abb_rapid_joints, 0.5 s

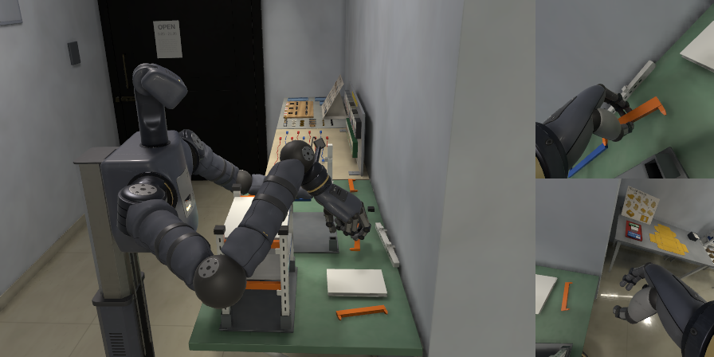R joints 80 52 -52 115 67 -98 77, 532 -210 386, 1 28 -96, 94 -32 -8, 40, tips 15 20 125, 24 74 125, 6 75 125, -10 40 67, -22 39 59. L joints 31 44 -33 83 29 -52 17, 638 376 65, 13 18 -97, -99 9 -11, 15, tips 15 -31 124, 24 -60 126, 6 -61 125, -10 -43 56, -22 -41 51. Torso joints 770. Base. Camera 429 -1212 903, -6 93 -36, 100 5 -4
T_ROB_R: MoveAbsJ [79.5,52.0,-52.3,115.0,66.7,-98.1,77.0], vmax, fine, tool0;
T_ROB_R: g_MoveTo 39.8;
T_ROB_R: Set_thumb [15.1,19.5,124.7];
T_ROB_R: Set_index [23.7,74.1,125.2];
T_ROB_R: Set_middle [6.0,74.6,125.1];
T_ROB_R: Set_ring [-9.8,40.0,66.6];
T_ROB_R: Set_little [-21.7,39.1,59.3];
T_ROB_L: MoveAbsJ [31.1,44.0,-33.4,83.2,28.8,-52.4,17.1], vmax, fine, tool0;
T_ROB_L: g_MoveTo 15.0;
T_ROB_L: Set_thumb [14.8,-30.8,124.2];
T_ROB_L: Set_index [23.9,-60.4,125.9];
T_ROB_L: Set_middle [6.4,-61.2,125.5];
T_ROB_L: Set_ring [-10.3,-42.9,55.6];
T_ROB_L: Set_little [-22.0,-41.5,50.6];
Set_torso [770.3];
Set_base [0.0,0.0,0.0];

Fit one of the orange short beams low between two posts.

T_ROB_R: g_MoveTo 39.3;
T_ROB_R: Set_thumb [14.4,19.6,124.2];
T_ROB_R: Set_index [23.7,74.3,125.2];
T_ROB_R: Set_middle [6.5,74.5,125.1];
T_ROB_R: Set_ring [-9.8,40.1,66.6];
T_ROB_R: Set_little [-21.3,39.4,59.9];
T_ROB_L: MoveAbsJ [21.5,43.9,-27.8,94.9,-1.1,-60.6,39.7], vmax, fine, tool0;
T_ROB_L: g_MoveTo 0.1;
T_ROB_L: Set_thumb [16.2,-47.6,119.1];
T_ROB_L: Set_index [22.3,-52.3,122.3];
T_ROB_L: Set_middle [5.6,-54.9,121.8];
T_ROB_L: Set_ring [-10.6,-43.2,55.5];
T_ROB_L: Set_little [-21.4,-41.1,50.8];
